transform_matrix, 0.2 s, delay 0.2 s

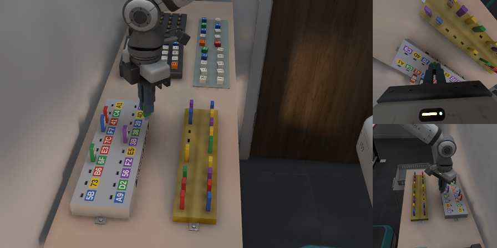R 660 -2 68, 1 1 -100, -70 72 0, 7. Camera 498 773 636, 8 -78 -62, -99 -12 3
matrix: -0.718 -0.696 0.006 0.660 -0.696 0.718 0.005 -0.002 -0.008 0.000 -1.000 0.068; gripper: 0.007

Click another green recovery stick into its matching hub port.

matrix: -0.060 -0.998 0.009 0.693 -0.998 0.060 0.000 0.008 -0.001 -0.009 -1.000 0.060; gripper: 0.000
